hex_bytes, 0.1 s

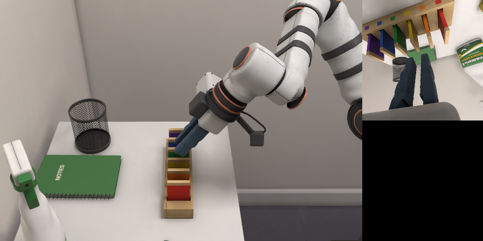R 3 504 551, -57 82 0, 1 0 -100, 14. Camera 1420, 0 62 78, 100 0 0

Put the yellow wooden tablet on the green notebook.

8337FA8508107E5819DA5
